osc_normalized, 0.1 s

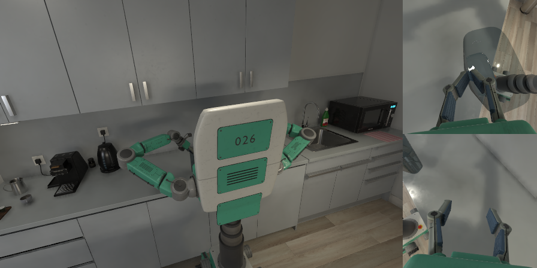R 457 -276 253, 50 51 -70, 71 -71 -1, 69. L 413 108 217, 12 -61 -79, -87 -45 21, 4. Base. Camera -848 369 876, 90 -24 -37, -28 -96 -7

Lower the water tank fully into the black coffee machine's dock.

[0.000, 0.004, 0.001, 0.000, 0.000, 0.000, -0.19, 0.000, 0.004, 0.000, 0.000, 0.000, 0.000, 1.00, -0.004, 0.072, 0.000]
